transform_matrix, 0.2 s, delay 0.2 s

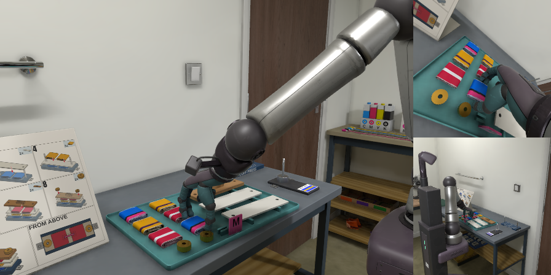R 441 337 27, 6 -1 -100, 100 -6 6, 56, tips 15 11 124, 24 82 125, 6 82 125, -10 40 66, -21 39 60. Base. Camera -50 785 355, 70 -68 -21, -70 -72 0
matrix: 0.060 0.997 0.058 0.441 0.998 -0.060 -0.005 0.337 -0.002 0.058 -0.998 0.027; gripper: 0.056; thumb: 0.015 0.011 0.124; index: 0.024 0.082 0.125; middle: 0.006 0.082 0.125; ring: -0.010 0.040 0.066; little: -0.021 0.039 0.060
base: 0.000 0.000 0.000

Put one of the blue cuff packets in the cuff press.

matrix: 0.062 0.998 0.016 0.435 0.998 -0.063 0.004 0.337 0.005 0.016 -1.000 0.025; ring: -0.010 0.040 0.067
